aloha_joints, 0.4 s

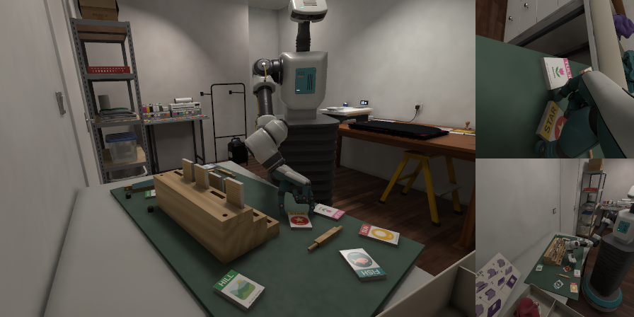R joints 32 -1 80 36 -90 -88, 572 -117 29, 34 0 -94, 2 100 1, 43, tips 15 7 124, 15 87 125, 6 43 74, -10 40 66, -21 39 59. Torso joints 395. Base. Camera 1225 -245 387, -96 -6 -29, -5 100 -4
[0.557, -0.026, 1.403, 0.620, -1.577, -1.533, 0.45, 0.015, 0.007, 0.124, 0.015, 0.087, 0.125, 0.006, 0.043, 0.074, -0.010, 0.040, 0.066, -0.021, 0.039, 0.059, 0.395, 0.000, 0.000, 0.000]

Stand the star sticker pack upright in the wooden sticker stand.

[0.555, -0.025, 1.393, 0.621, -1.567, -1.541, 0.39, 0.015, 0.012, 0.124, 0.015, 0.081, 0.125, 0.006, 0.043, 0.073, -0.010, 0.040, 0.066, -0.021, 0.039, 0.059, 0.395, 0.000, 0.000, 0.000]
